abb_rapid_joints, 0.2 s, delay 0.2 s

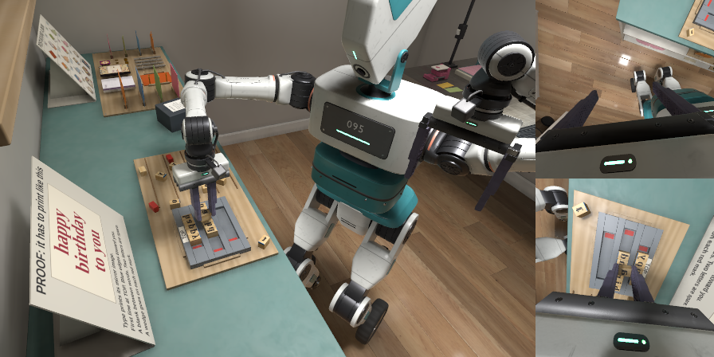R joints 96 43 -87 95 -85 97 -18, 487 -218 90, 0 -1 -100, 94 -34 0, 29. L joints 151 57 -100 110 -42 116 -119, 280 265 336, 0 0 -100, 0 -100 0, 128. Torso joints 263. Base. Camera 928 330 779, -61 -48 -63, -64 76 5
T_ROB_R: MoveAbsJ [95.6,43.2,-86.9,94.6,-85.3,97.1,-18.0], vmax, fine, tool0;
T_ROB_R: g_MoveTo 28.8;
T_ROB_L: MoveAbsJ [151.4,56.8,-100.2,109.7,-42.1,115.9,-118.6], vmax, fine, tool0;
T_ROB_L: g_MoveTo 128.0;
Set_torso [263.4];
Set_base [0.0,0.0,0.0];

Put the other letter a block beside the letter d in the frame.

T_ROB_R: MoveAbsJ [94.4,35.8,-87.2,90.5,-86.5,95.3,-9.0], vmax, fine, tool0;
T_ROB_R: g_MoveTo 0.0;
T_ROB_L: MoveAbsJ [151.3,56.9,-100.2,109.9,-42.2,115.8,-118.5], vmax, fine, tool0;
Set_base [-0.3,0.0,0.0];
